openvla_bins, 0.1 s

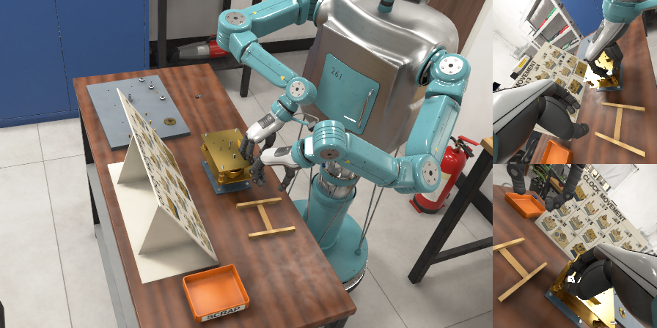R 24 -16 1378, -17 74 66, -88 18 -43, 9, tips 15 34 124, 24 59 125, 5 59 124. L 62 46 1229, -12 72 68, 92 35 -21, 33, tips 16 -23 124, 21 -71 126, 4 -71 126. Base. Camera 1892, 12 -72 -68

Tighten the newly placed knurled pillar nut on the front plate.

128 128 128 127 128 128 27 128 126 128 128 129 128 128 129 128 128 128 128 128 128 128 90 128 128 128 128 128 128 128 128 128 128 128 128
